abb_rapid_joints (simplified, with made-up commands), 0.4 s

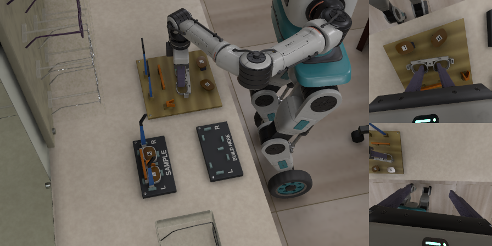R joints 130 38 -98 102 -56 100 -115, 389 -156 247, 0 0 -100, 0 -100 0, 128. L joints 99 37 -103 95 97 -82 55, 486 170 17, 0 0 -100, 3 100 0, 44. Torso joints 366. Base. Camera 558 1235 1302, -4 -56 -83, -100 9 -1
T_ROB_R: MoveAbsJ [129.8,37.7,-97.9,101.8,-55.8,99.9,-115.0], v10, fine, tool0;
T_ROB_R: g_MoveTo 128.0;
T_ROB_L: MoveAbsJ [98.9,36.5,-102.8,95.0,96.6,-81.7,55.4], v10, fine, tool0;
T_ROB_L: g_MoveTo 43.9;
Set_torso [365.9];
Set_base [0.0,0.0,0.0];

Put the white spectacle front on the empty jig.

T_ROB_L: MoveAbsJ [98.8,36.5,-102.9,95.0,96.5,-81.6,55.4], v10, fine, tool0;
T_ROB_L: g_MoveTo 25.9;
Set_base [-0.3,0.0,0.0];
